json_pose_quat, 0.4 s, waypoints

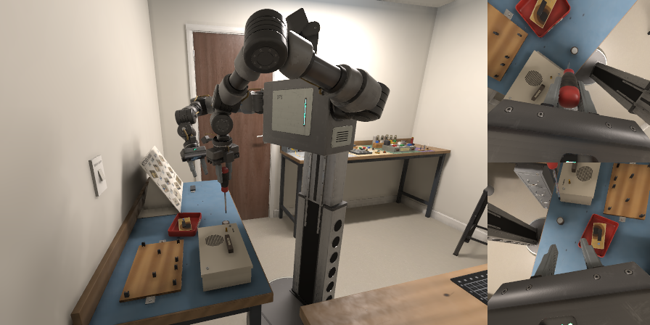R 424 -250 213, -4 57 -82, 100 8 0, 44. L 411 -42 249, -9 -13 -99, -99 -11 11, 29. Base. Camera 762 638 518, -52 -81 -27, -84 54 0
{"right": {"position": [0.424, -0.250, 0.213], "rotation": [0.218, -0.648, -0.701, -0.202], "gripper": 0.044}, "left": {"position": [0.411, -0.042, 0.249], "rotation": [0.079, 0.746, -0.661, 0.008], "gripper": 0.029}, "base": [0.000, 0.000, 0.000]}

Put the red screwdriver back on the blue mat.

{"right": {"position": [0.425, -0.249, 0.212]}, "left": {"position": [0.414, -0.131, 0.229], "rotation": [0.258, 0.911, -0.319, 0.032], "gripper": 0.001}}
